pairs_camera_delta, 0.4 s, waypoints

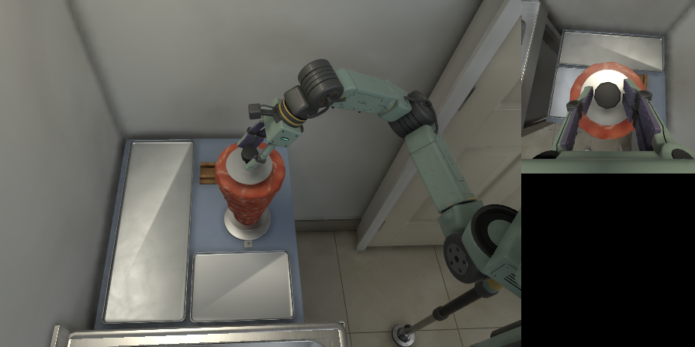R -23 -45 930, -55 50 66, -12 -84 54, 49. Base. Camera 1089, 4 -54 -84

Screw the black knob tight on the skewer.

position x=-2 y=+2 z=+2 rotation rx=+3.0 ry=+21.2 rz=-13.5 | base forward=+0 left=+0 turn_left=+0.0
